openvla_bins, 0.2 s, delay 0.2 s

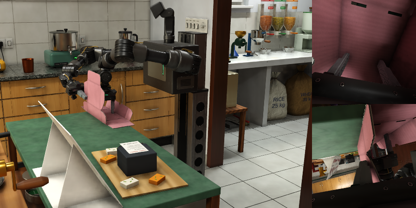R -402 -38 2168, 64 51 -57, 73 -17 66, 0. L -285 47 2154, -1 97 26, -88 12 -47, 74. Base. Camera 618, 0 -97 -26

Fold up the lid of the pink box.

128 128 128 128 128 128 0 128 128 128 128 128 128 172 128 128 128
